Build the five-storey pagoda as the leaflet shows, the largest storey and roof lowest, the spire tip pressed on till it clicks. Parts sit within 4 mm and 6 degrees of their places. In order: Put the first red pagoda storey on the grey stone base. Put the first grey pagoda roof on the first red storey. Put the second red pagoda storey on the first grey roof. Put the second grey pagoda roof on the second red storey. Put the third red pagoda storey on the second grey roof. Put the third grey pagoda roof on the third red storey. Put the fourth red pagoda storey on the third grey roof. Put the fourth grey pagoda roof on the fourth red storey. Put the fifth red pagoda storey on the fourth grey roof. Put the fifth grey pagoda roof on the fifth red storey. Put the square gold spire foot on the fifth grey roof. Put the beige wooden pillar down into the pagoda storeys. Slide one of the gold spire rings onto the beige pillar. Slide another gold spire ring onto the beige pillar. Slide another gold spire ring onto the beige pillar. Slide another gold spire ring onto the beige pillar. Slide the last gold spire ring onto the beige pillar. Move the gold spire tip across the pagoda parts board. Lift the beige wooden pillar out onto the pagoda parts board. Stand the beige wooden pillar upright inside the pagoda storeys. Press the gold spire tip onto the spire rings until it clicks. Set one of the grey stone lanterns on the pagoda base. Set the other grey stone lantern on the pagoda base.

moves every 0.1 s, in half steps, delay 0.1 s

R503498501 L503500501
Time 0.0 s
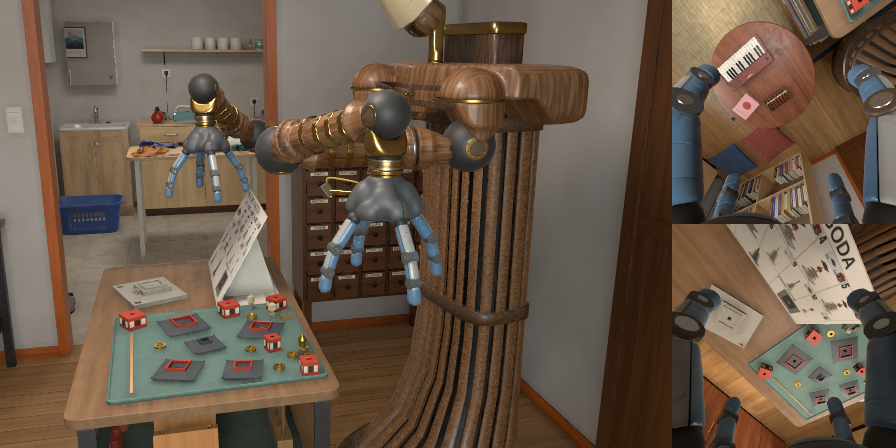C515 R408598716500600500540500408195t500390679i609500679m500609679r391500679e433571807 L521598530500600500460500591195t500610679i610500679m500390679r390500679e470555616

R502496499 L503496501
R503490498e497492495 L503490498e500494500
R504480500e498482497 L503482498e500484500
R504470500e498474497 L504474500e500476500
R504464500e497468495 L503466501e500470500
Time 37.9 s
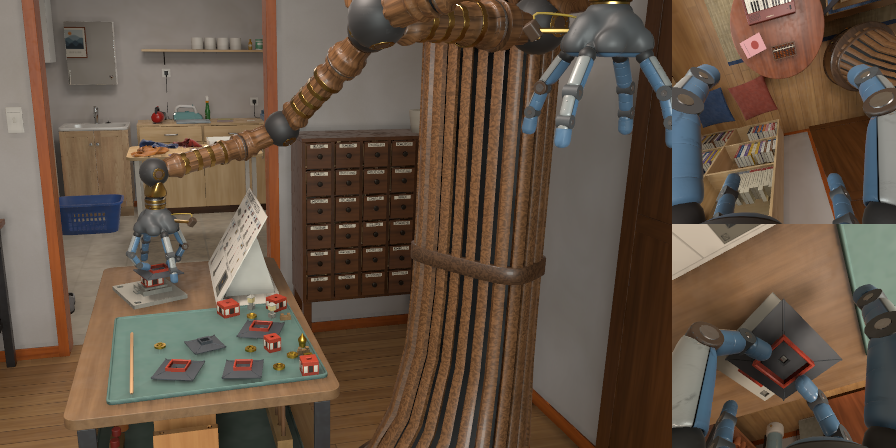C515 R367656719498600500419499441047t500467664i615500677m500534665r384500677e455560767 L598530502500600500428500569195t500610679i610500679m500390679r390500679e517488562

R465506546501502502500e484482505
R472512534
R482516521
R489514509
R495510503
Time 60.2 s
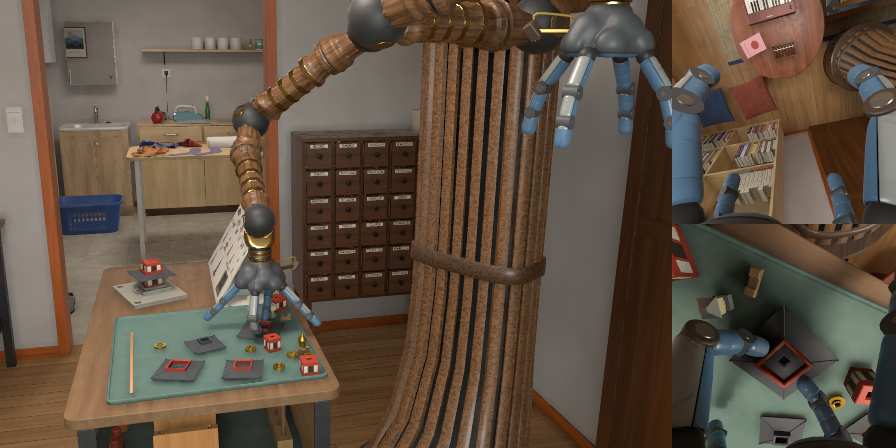C515 R451676655500600500487500401055t500463668i646500658m500537667r356500659e435553743 L598530502500600500428500569195t500610679i610500679m500390679r390500679e517488563

Rm500495496
Rt500501499m500496499
Rm500495500
Rt500501500m500495500
Rt500498501m500499499
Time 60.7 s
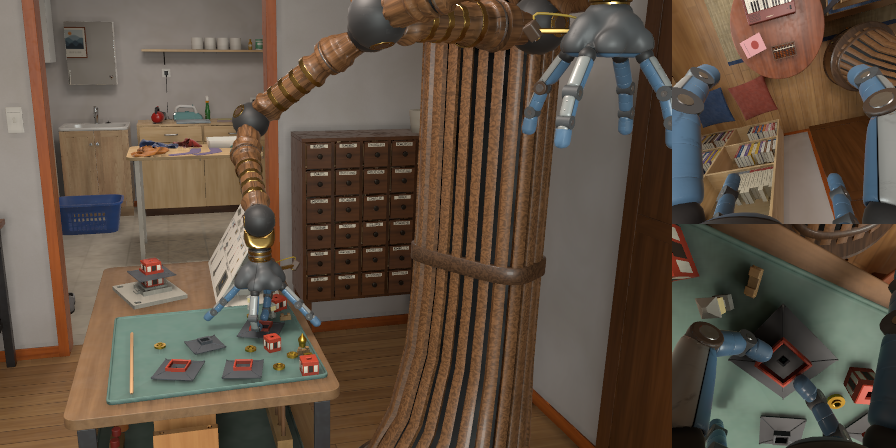C515 R451675655500600500487500401043t500468663i646500658m500531663r357500660e435553743 L598530502500600500428500569195t500610679i610500679m500390679r390500679e517488563

Rt500501500i498500501m500496497r499500499
Rt500503499i494500505m500494496r503500502
Rt500504498i492500506r506500505
Rt500505497i492500506m500492496r507500505
Ri492500506r505500504
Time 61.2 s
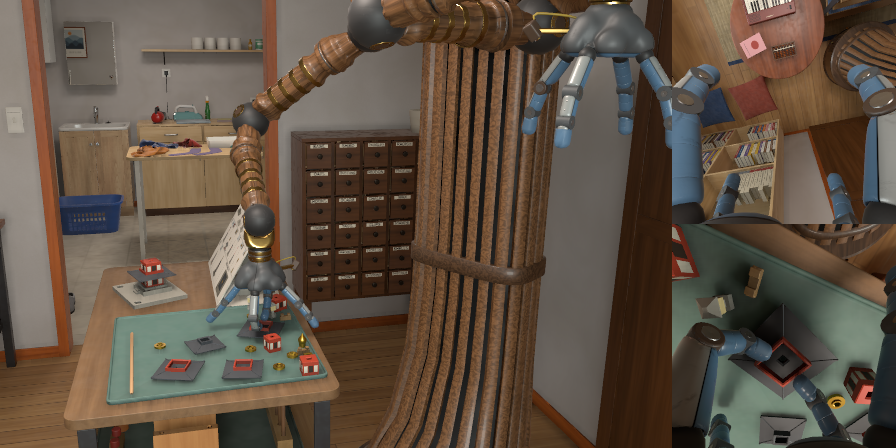C515 R451675655500600500487500401044t500467664i639500663m500530663r364500666e435553743 L598530502500600500428500569195t500610679i610500679m500390679r390500679e517488563

Ri492500505r504500503
Rt500505497i492500505r501500501
R498494501i492500505
R498480501i492500505r501500501
R497466499i492500505
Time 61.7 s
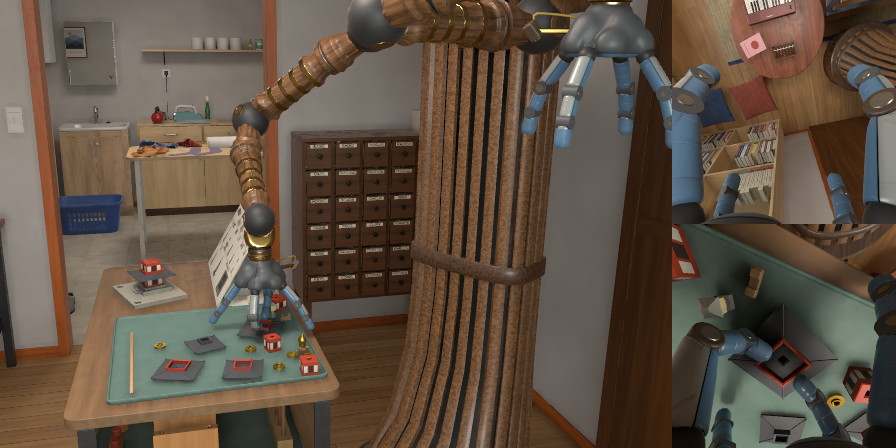C515 R451674655500600500487500401044t500467663i627500671m500530663r370500670e435553744 L598530502500600500428500569195t500610679i610500679m500390679r390500679e517488563

R497458502i491500504
R498462501i492500504
R498474501
R497486499
hold
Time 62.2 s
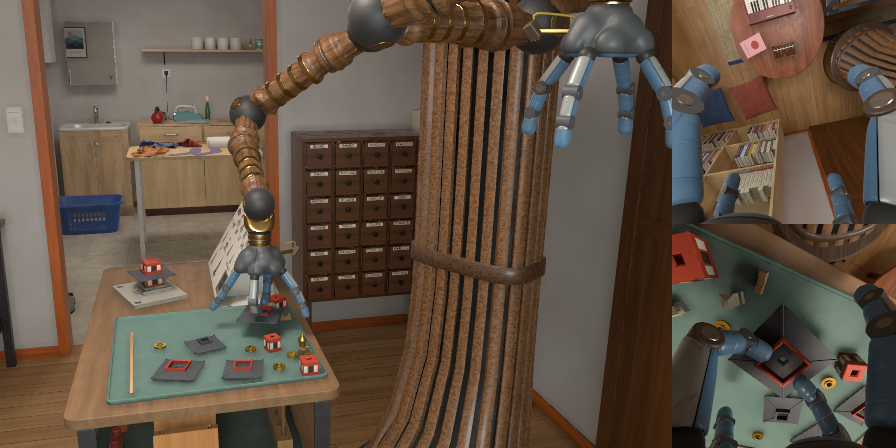C515 R451665655500600500487500401044t500467663i616500677m500530663r372500672e433548746 L598530502500600500428500569195t500610679i610500679m500390679r390500679e517488563

hold
hold
R490496506500502500500
R479490516500504500500
R461486529500510500500
R444486542500514500500
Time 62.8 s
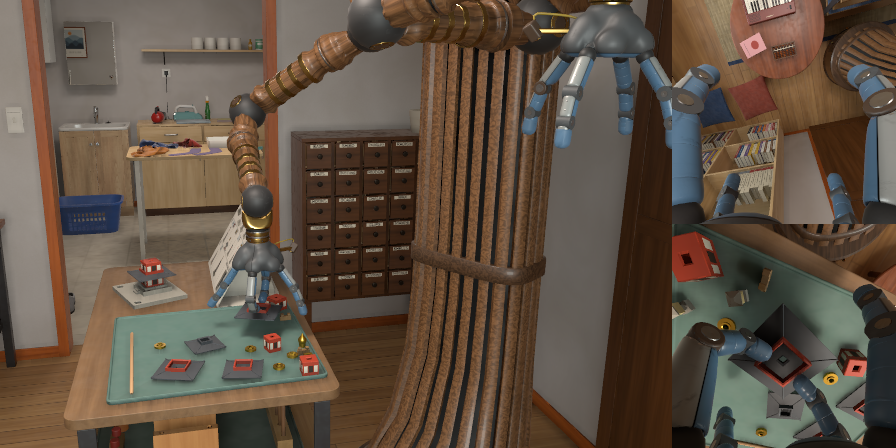C515 R449663656499600500486500401044t500467663i616500677m500530663r373500672e433546748 L598530502500600500428500569195t500610679i610500679m500390679r390500679e517488563

R428482555502518499500
R421480562502520499500
R416480565500520500500e504460552
R417480564500520500500e505460549
R417480564500520500500e507464545
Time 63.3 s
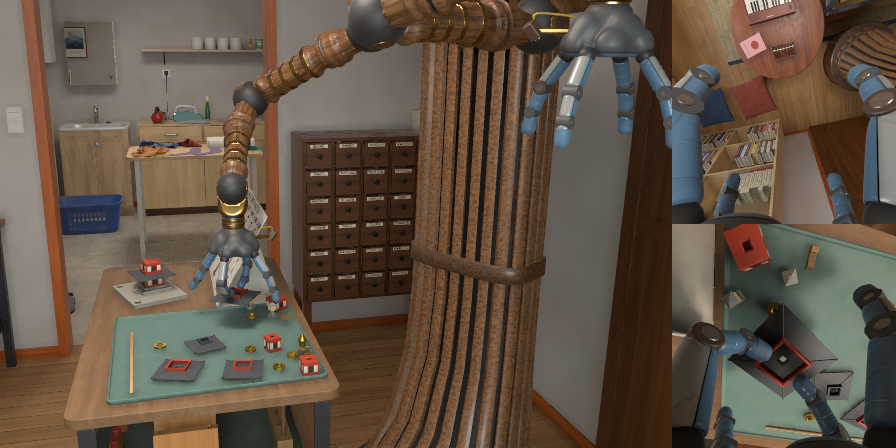C515 R430657671500600500469500405044t500467663i616500677m500530663r373500672e434537762 L598530502500600500428500569195t500610679i610500679m500390679r390500679e517488563

R416480565500522500500e509468541
R414480563500522500500e509470537
R416482565500520500500e509472532
R414486566500520500500e508476528
R414488566500522500500e507478522
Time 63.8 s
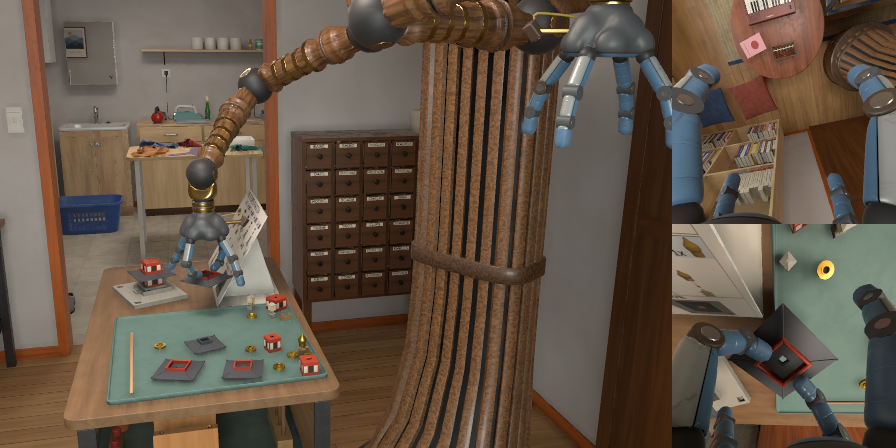C515 R408651689500600500451500413044t500467663i616500677m500530663r373500672e436528773 L598530502500600500428500569195t500610679i610500679m500390679r390500679e517488562

R416488565500522500500
R414490566501522502500
R414492566501520502500
R417494566501520502500e499490506
R418496565501522502500e496492500
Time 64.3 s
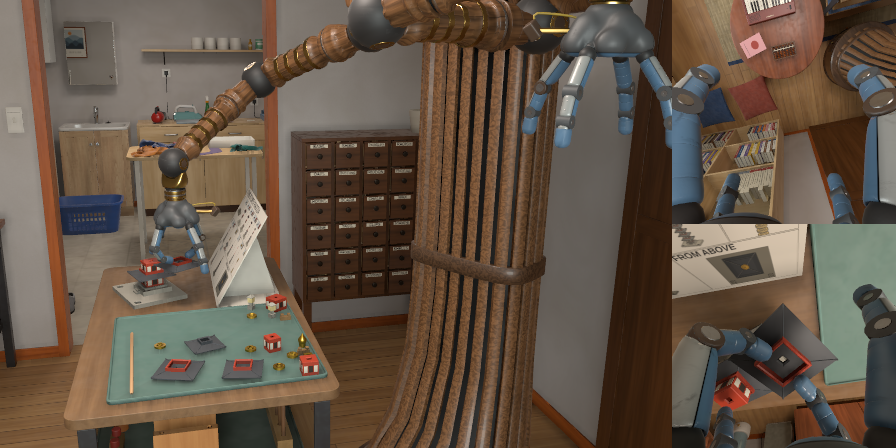C515 R383647709500600500432500426044t500467663i616500677m500530663r373500672e438524778 L598530502500600500428500569195t500610679i610500679m500390679r390500679e517488562

R421498562500520500500e494498494
R431500555500518500500e496502493
R440504547501514502500e495502492
R452508537501512502500e494504490
R463512528501510502500e493506488
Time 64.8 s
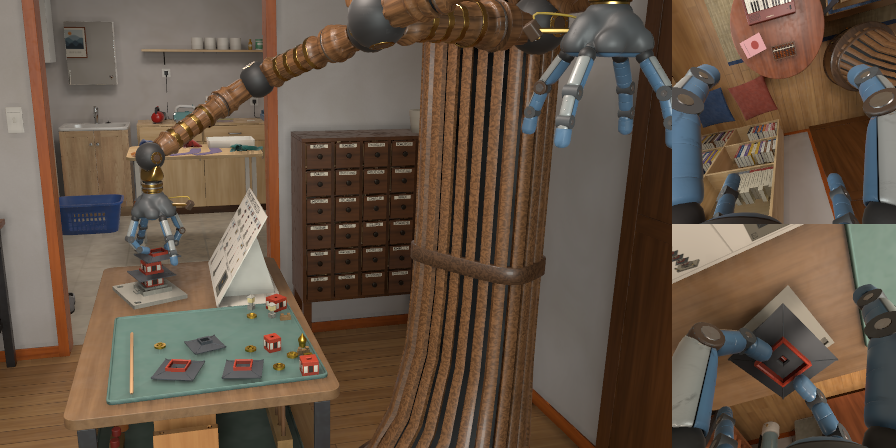C515 R365646723500600500422500438044t500467663i616500677m500530663r373500672e437525776 L598530502500600500428500569195t500610679i610500679m500390679r390500679e517488562

R475516516
R486516509501502502500
R495512503
hold
hold
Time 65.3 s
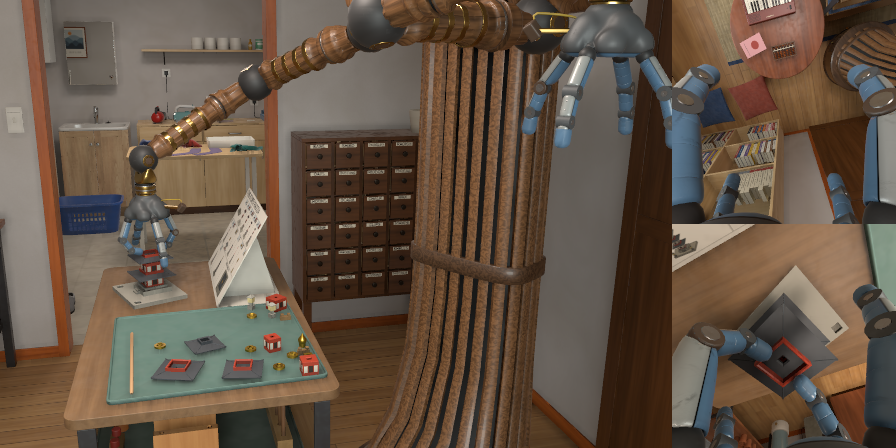C515 R360649727500600500419500442044t500467663i616500677m500530663r373500672e436527774 L598530502500600500428500569195t500610679i610500679m500390679r390500679e517488562

hold
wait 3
R497504499
R497504499499500498500
hold
R496504500
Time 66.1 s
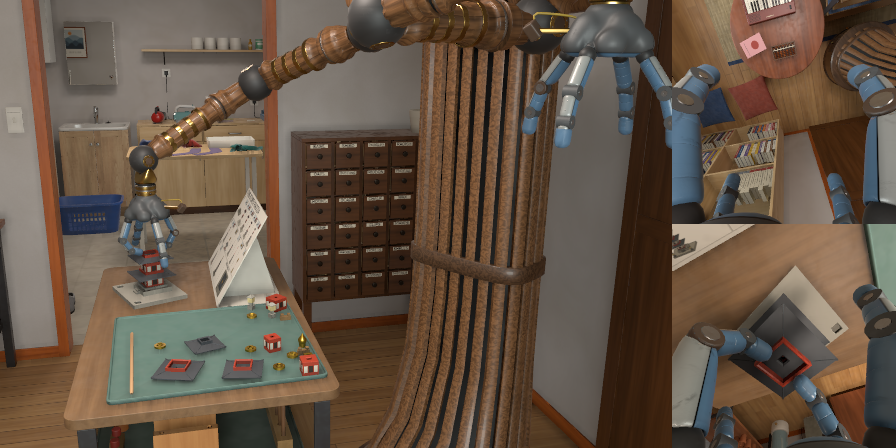C515 R360649727500600500419500442044t500467663i616500677m500530663r373500672e436527774 L598530502500600500428500569195t500610679i610500679m500390679r390500679e517488562

hold
R497506499
R497514499
R497518499501500502500
R497514499
